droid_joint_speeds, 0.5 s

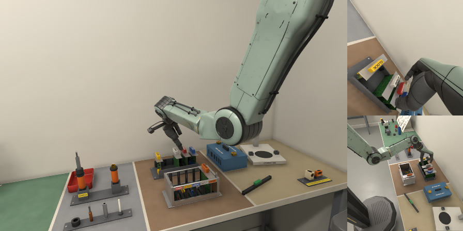R joints -12 17 78 -35 -66 17, 681 13 948, -4 -42 -91, 99 -12 2, 38, tips 20 16 149, 19 95 149, 8 53 90, -14 48 79. Torso joints 832. Base. Camera -194 389 1340, 89 -37 -26, -39 -92 -5

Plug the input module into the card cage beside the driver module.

[0.00, 0.15, -0.30, -0.04, 0.13, 0.09, 0.67, 0.000, 0.000, 0.000, 0.000, 0.000, 0.000, 0.000, 0.000, 0.000, 0.000, 0.000, 0.000, 0.000, 0.000, 0.000, 0.000]
